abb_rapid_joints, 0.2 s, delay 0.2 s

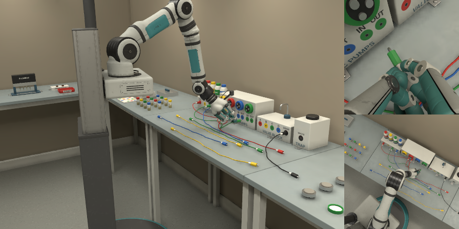R joints -20 55 114 -125 36 -44, 624 78 56, 63 -28 -72, -78 -20 -60, 19, tips 0 30 94, 10 -3 148, -4 -8 130, 7 -12 112, -9 -3 148. Torso joints 767. Base. Camera -125 -1477 578, 25 93 -27, 96 -27 -3
MoveAbsJ [-20.0,54.6,113.6,-125.1,36.0,-44.0], vmax, fine, tool0;
g_MoveTo 19.5;
Set_thumb [0.0,30.5,93.8];
Set_index [9.6,-3.0,148.0];
Set_middle [-3.7,-7.9,129.7];
Set_ring [6.8,-12.3,111.7];
Set_little [-9.0,-3.1,147.9];
Set_torso [767.0];
Set_base [0.0,0.0,0.0];

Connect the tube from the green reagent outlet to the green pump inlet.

MoveAbsJ [-16.2,54.3,111.7,-138.9,29.6,-45.3], vmax, fine, tool0;
g_MoveTo 24.1;
Set_thumb [0.0,28.2,99.3];
Set_index [6.0,-3.7,146.4];
Set_middle [-8.7,-11.6,123.5];
Set_ring [10.5,-14.4,105.5];
Set_little [-3.0,-1.5,144.8];
Set_base [0.2,0.0,0.0];
